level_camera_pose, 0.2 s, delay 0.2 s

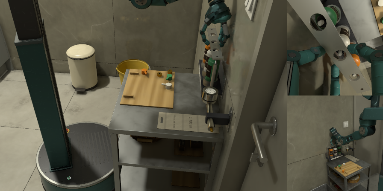R 307 521 1068, 12 99 -1, -40 6 92, 46, tips 0 -30 151, 31 18 153, -25 14 151. Base. Camera 773, 1 60 80, 100 -1 0
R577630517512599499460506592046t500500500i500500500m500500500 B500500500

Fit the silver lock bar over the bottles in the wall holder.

R577633517513599499460506592032t500504499i489493497m506496498
